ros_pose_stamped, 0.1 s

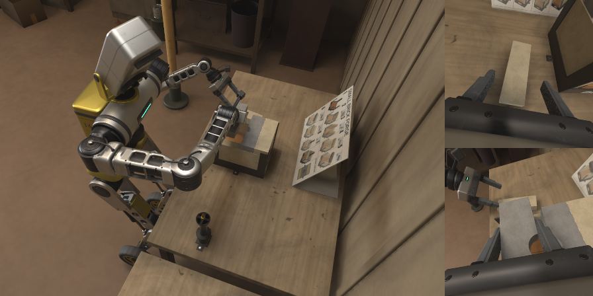R 393 229 226, 3 75 -66, 100 -5 -1, 57. L 324 441 104, 74 -15 -65, -20 -98 0, 83. Base. Camera 583 -723 1193, -16 61 -78, 96 29 3
right_pose: {position: {x: 0.3925, y: 0.2286, z: 0.2262}, orientation: {x: -0.659, y: -0.628, z: -0.297, w: 0.288}}
right_gripper: {position: 0.0568}
left_pose: {position: {x: 0.3241, y: 0.4411, z: 0.1044}, orientation: {x: 0.904, y: -0.092, z: 0.415, w: 0.041}}
left_gripper: {position: 0.0827}
base: {forward: 0.0000, left: 0.0000, turn_left: 0.000}

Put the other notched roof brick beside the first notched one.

right_pose: {position: {x: 0.3947, y: 0.2314, z: 0.2162}, orientation: {x: -0.659, y: -0.628, z: -0.299, w: 0.286}}
right_gripper: {position: 0.0464}
left_pose: {position: {x: 0.3237, y: 0.4409, z: 0.1045}, orientation: {x: 0.904, y: -0.092, z: 0.416, w: 0.041}}
